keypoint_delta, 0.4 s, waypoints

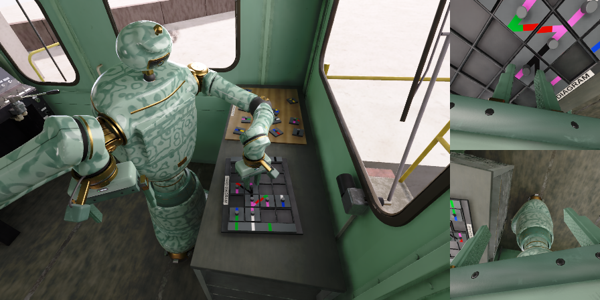R -247 412 249, 0 100 1, -96 1 -28, 110. L 67 616 461, 0 100 0, -91 0 -42, 30. Base. Camera 662, -3 69 72, 100 5 0

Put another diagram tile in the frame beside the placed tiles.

R500500500 L513477570498500507503499491 B500500500
